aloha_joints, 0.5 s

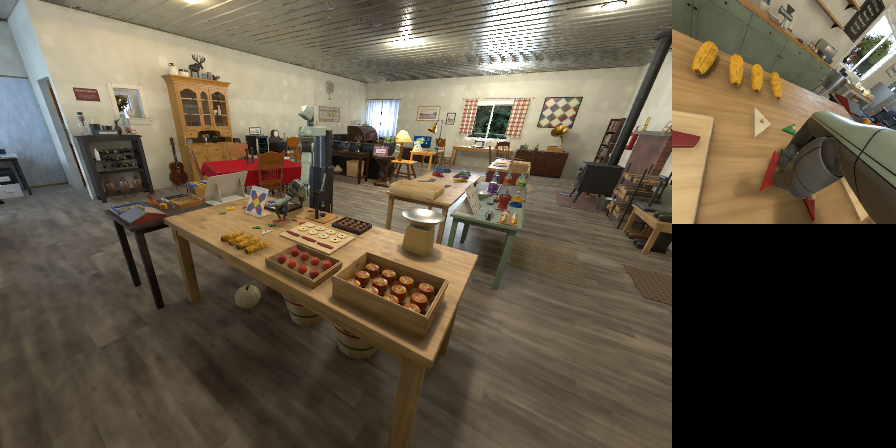R joints -35 31 87 -36 -101 58, 655 261 81, 1 -1 -100, 81 -58 1, 0, tips 19 44 149, 21 71 150, 8 53 80, -13 50 71. Torso joints 598. Base. Camera 1854 1596 756, -76 -53 -38, -59 81 3
[-0.603, 0.537, 1.522, -0.625, -1.760, 1.010, 0.00, 0.019, 0.044, 0.149, 0.021, 0.071, 0.150, 0.008, 0.053, 0.080, -0.013, 0.050, 0.071, 0.598, 0.000, 0.000, 0.000]

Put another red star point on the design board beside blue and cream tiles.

[-0.502, 0.262, 1.971, -0.442, -1.717, 0.585, 0.00, 0.020, 0.048, 0.147, 0.022, 0.068, 0.149, 0.008, 0.053, 0.080, -0.013, 0.050, 0.071, 0.598, 0.000, 0.000, 0.000]
